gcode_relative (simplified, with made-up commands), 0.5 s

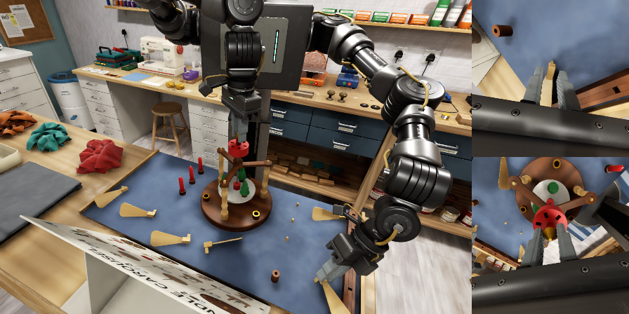R 452 -5 265, 0 0 -100, -80 -60 0, 20. L 682 233 45, 15 -43 -89, -29 84 -45, 22. Camera 990 40 587, -80 -8 -59, -12 99 3

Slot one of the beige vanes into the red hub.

T1 G91 G1 X0.0 Y0.0 Z0.0 A0.0 B0.0 C0.0 S9.6
T2 G91 G1 X0.3 Y-0.5 Z-1.6 A-0.1 B-0.2 C-0.1 S0.0
